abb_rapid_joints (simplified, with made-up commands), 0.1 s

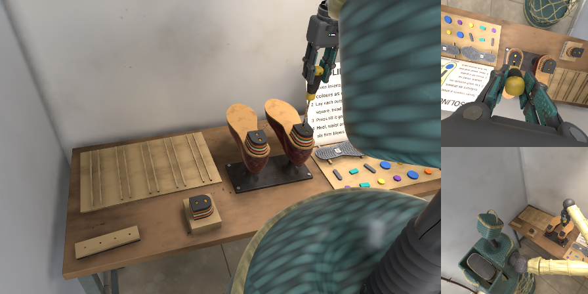R joints 123 68 80 116 -70 -103 63, 595 -360 394, -1 -1 -100, 23 97 -1, 30. Torso joints 639. Base. Camera 2 204 822, 66 -32 -67, -41 -91 3
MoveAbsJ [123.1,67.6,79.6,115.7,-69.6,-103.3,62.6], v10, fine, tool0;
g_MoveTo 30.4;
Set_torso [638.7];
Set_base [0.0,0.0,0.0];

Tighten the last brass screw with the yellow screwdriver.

MoveAbsJ [124.1,67.8,78.2,115.9,-69.8,-102.6,87.8], v60, fine, tool0;
g_MoveTo 0.1;
